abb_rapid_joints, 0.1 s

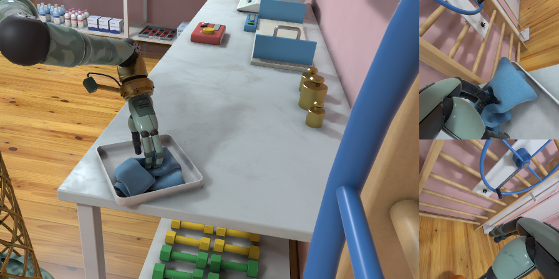R joints 147 21 76 111 105 77 -94, 350 -28 253, 0 0 -100, 100 0 0, 81, tips 13 -10 103, 18 89 104, 3 90 105. L joints 97 -15 -71 131 -51 92 57, 332 323 38, 2 0 -100, -100 5 -2, 43, tips 13 -13 104, 18 -67 105, 3 -71 104. Torso joints 601. Camera 885 28 462, -66 54 -52, 59 80 9
T_ROB_R: MoveAbsJ [146.9,20.8,75.8,111.0,105.1,77.4,-93.8], vmax, fine, tool0;
T_ROB_R: g_MoveTo 80.6;
T_ROB_R: Set_thumb [12.6,-10.3,103.3];
T_ROB_R: Set_index [17.8,89.0,104.3];
T_ROB_R: Set_middle [3.4,89.6,105.3];
T_ROB_L: MoveAbsJ [97.3,-14.8,-71.0,130.8,-51.1,92.4,56.8], vmax, fine, tool0;
T_ROB_L: g_MoveTo 43.5;
T_ROB_L: Set_thumb [12.6,-13.0,104.4];
T_ROB_L: Set_index [17.8,-66.9,105.3];
T_ROB_L: Set_middle [3.4,-71.1,104.3];
Set_torso [600.5];

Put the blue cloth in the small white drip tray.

T_ROB_L: MoveAbsJ [97.3,-14.8,-71.0,130.7,-51.1,92.3,56.9], vmax, fine, tool0;
T_ROB_L: g_MoveTo 41.7;
T_ROB_L: Set_thumb [12.7,-13.2,104.4];
T_ROB_L: Set_index [17.8,-64.9,105.3];
T_ROB_L: Set_middle [3.4,-69.2,105.4];
